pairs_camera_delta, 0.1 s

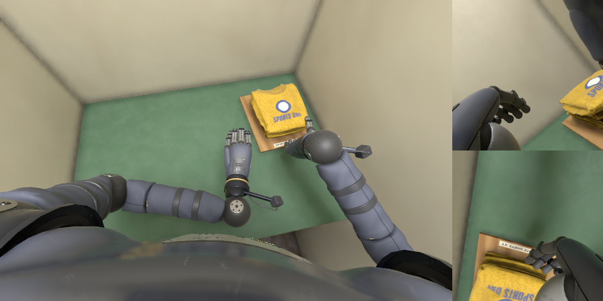R 243 -58 640, 15 -66 73, -5 74 68, 74, tips 15 2 124, 21 91 126, 4 92 126, -13 92 122, -27 92 108. L 54 -11 640, 5 -31 95, -5 95 31, 75, tips 15 -2 125, 21 -92 125, 4 -92 125, -13 -92 122, -28 -93 108. Base. Head 7 63. Camera 1500, 0 -45 -89

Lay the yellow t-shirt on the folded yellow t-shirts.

R: position x=-16 y=-4 z=-17 rotation rx=-0.5 ry=+0.3 rz=+0.6 grip=+9 thumb thumb_x=+0 thumb_y=-6 thumb_z=+0 index index_x=+0 index_y=+6 index_z=+0 middle middle_x=+0 middle_y=+6 middle_z=+0 ring ring_x=+0 ring_y=+6 ring_z=+0 little little_x=-1 little_y=+6 little_z=-3 | L: position x=-26 y=-2 z=-15 rotation rx=-1.0 ry=+0.8 rz=+1.6 grip=+9 thumb thumb_x=+0 thumb_y=+6 thumb_z=+0 index index_x=+0 index_y=-6 index_z=+0 middle middle_x=+0 middle_y=-6 middle_z=+0 ring ring_x=+0 ring_y=-6 ring_z=+0 little little_x=+0 little_y=-5 little_z=-3 | base forward=+0 left=+0 turn_left=+0.0
